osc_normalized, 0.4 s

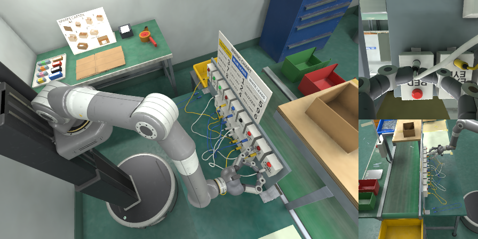R 612 -480 970, 97 -15 -20, 16 98 7, 4, tips 0 -18 159, 30 94 176, 0 9 161, -30 94 176. Base. Camera 287 -576 1781, 17 53 -83, 87 -48 -13

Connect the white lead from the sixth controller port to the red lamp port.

[0.040, -0.006, -0.002, 0.000, 0.000, 0.000, 1.00, 0.000, 0.000, 0.000, 0.000, 0.000, 0.000, 0.000, 0.000, 0.000, 0.000, 0.000, 0.000, 0.000, 0.000, 0.000]
